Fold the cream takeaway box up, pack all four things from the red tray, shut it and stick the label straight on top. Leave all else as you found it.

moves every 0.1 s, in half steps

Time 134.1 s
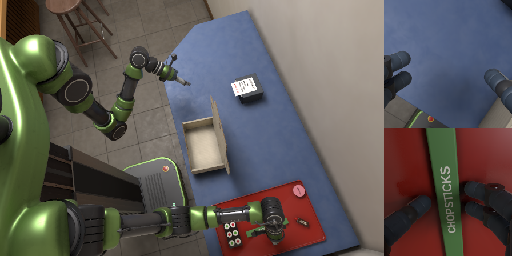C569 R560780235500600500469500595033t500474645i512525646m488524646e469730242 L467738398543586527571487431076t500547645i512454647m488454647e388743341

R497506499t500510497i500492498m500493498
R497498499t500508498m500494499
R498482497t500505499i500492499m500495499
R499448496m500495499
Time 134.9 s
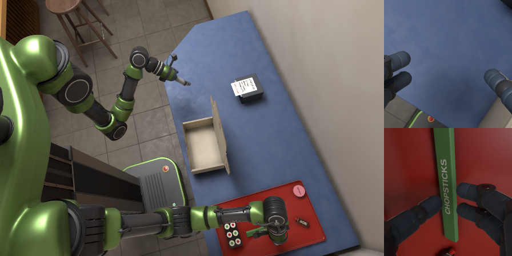C569 R559769235500600500469500595012t500486642i512516645m488515644e469729242 L468738398542587527571487431076t500547645i512454647m488454647e388743341

Rt500503500m500497500
Rt500496503i500501502m500502502
Rt500498503i500499502m500500502
Rt500500503m500499502
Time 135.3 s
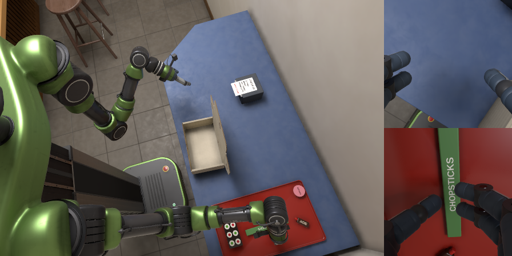C569 R559769235499600500469500595012t500485645i512515646m488515646e470729242 L468738398542587527571487431076t500547645i512454647m488454647e388743341

Rt500503501i500496501m500497501
Rt500504500i500495500m500495500
Rt500505500i500495500m500495500
R497502499t500496500i500503500m500503500
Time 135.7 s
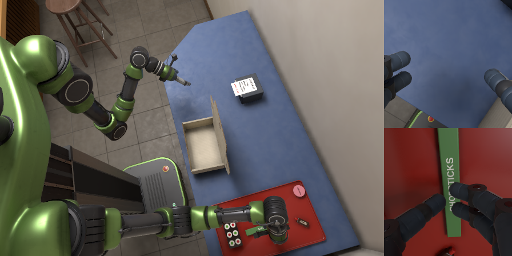C569 R559769235499600500469500595003t500490646i512510647m488510647e470729242 L468738398542587527571487431076t500547645i512454647m488454647e388743341

R498510501i500505500
R497520502500502500500
R497526502t500491500i500509500m500509500
R497528502499502498500t500495500i500505500m500505500
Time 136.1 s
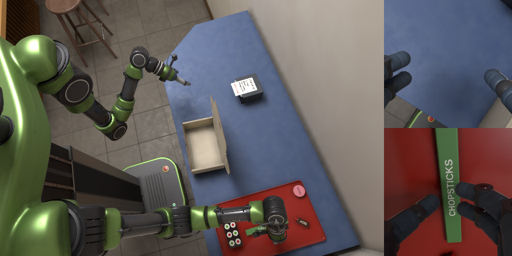C569 R559772235499600500469500595020t500481646i512518647m488518647e469729242 L468738398542587527571487431076t500547645i512454647m488454647e388743341

R497530502499502498500t500489500i500512500m500512500
R497528502t500496500i500505500m500504500
R497528502502502499500t500490500i500510500m500510500
R497526502t500499500i500501500m500501500
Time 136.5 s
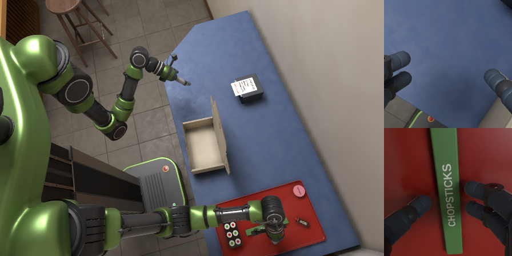C569 R559778235500600500471500596037t500472646i512527647m488527647e468730242 L468738398542587527571487431076t500547645i512454647m488454647e388743341

R498522501t500501500
R497516499m500497500
R499514498
R497512499t500502500i500498500m500498500
